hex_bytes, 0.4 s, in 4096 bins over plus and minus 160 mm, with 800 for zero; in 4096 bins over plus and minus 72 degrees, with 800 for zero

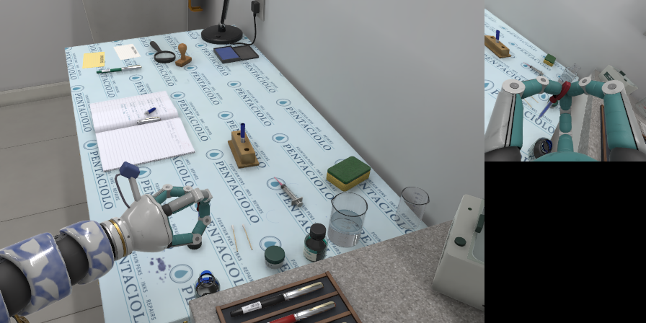R -57 513 550, 77 11 62, 63 0 -78, 6, tips 0 -14 132, 9 5 131, -7 5 131. Camera 723, 0 62 79, 100 0 0

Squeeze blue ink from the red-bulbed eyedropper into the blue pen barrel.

70F9C471C6E681A80AFFF800800800800800800800800800
